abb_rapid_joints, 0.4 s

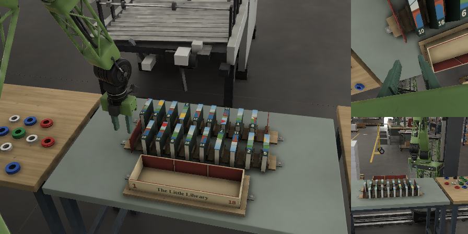R joints -13 28 128 0 24 -15, 636 132 146, 0 0 -100, 48 -88 0, 42. Torso joints 640. Base. Camera 199 -758 933, 48 64 -61, 77 -63 -6
MoveAbsJ [-12.9,27.8,128.2,-0.3,24.2,-15.4], vmax, fine, tool0;
g_MoveTo 41.6;
Set_torso [640.5];
Set_base [0.0,0.0,0.0];

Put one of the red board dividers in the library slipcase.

MoveAbsJ [-15.2,33.8,121.1,-0.3,25.2,-19.2], vmax, fine, tool0;
